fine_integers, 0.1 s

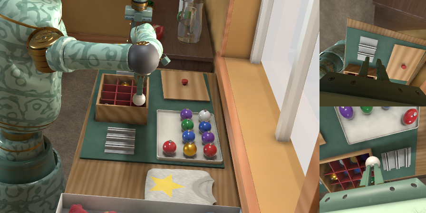R 421 -158 915, 0 -1 -100, -28 -96 1, 9. L 510 239 958, 0 0 -100, 96 -28 0, 20. Base. Camera -31 -1631 1768, 29 81 -51, 95 -29 9
42054,-15802,91550,30995,-4424,78,934,51044,23859,95833,-25151,-18819,51,2042,0,0,0

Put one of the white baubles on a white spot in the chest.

38884,-11353,91402,31033,-4428,-3,735,51050,23869,95807,-25154,-18826,54,2042,-2,7,1
